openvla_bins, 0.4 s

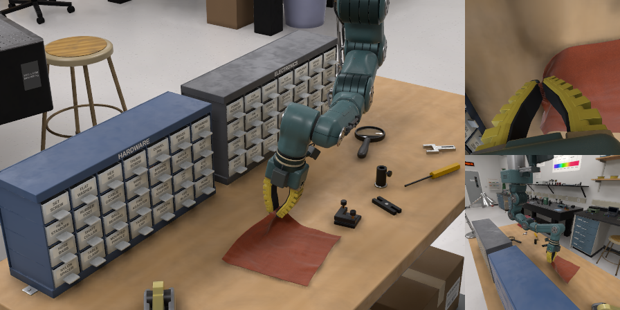R 99 126 1724, -16 83 53, 86 38 -33, 0. Base. Camera 1852, -3 -89 -46

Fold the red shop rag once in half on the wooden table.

150 128 119 137 71 128 0 128 128 128
